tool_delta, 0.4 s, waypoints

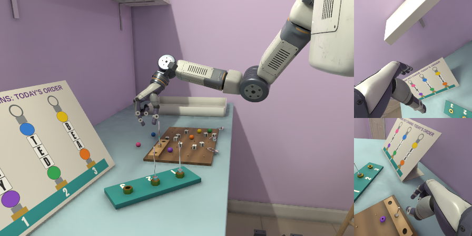R -105 256 913, 12 94 -32, -93 -1 -35, 12, tips 15 27 125, 15 66 126, 7 43 74, -10 40 66, -21 39 59. L -215 -131 642, 0 100 0, 98 0 -21, 96, tips 15 12 123, 21 -106 124, 4 -106 125, -13 -107 122, -28 -104 102. Camera 364, 0 26 97, 100 2 0

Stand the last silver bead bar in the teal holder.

R499470548499500506501t500500500i500500500m500500500r500501500l500500500 L500500500
